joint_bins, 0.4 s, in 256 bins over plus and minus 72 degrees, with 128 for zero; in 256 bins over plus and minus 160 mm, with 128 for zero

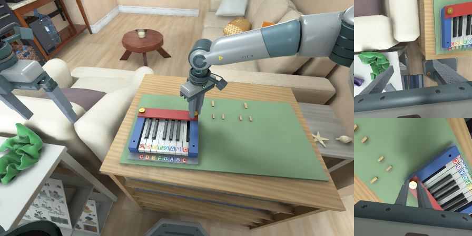R joints 102 17 -112 99 -82 70 35, 580 -26 84, 0 0 -100, -70 72 0, 23. L joints 116 78 -97 133 -74 100 -125, 395 400 236, 0 0 -100, 0 -100 0, 128. Torso joints 666. Base. Camera 131 9 586, 64 6 -77, 9 -100 0

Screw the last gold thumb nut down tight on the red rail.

132 126 123 128 132 124 212 1 128 128 128 128 128 128 128 255 129 128 128 128
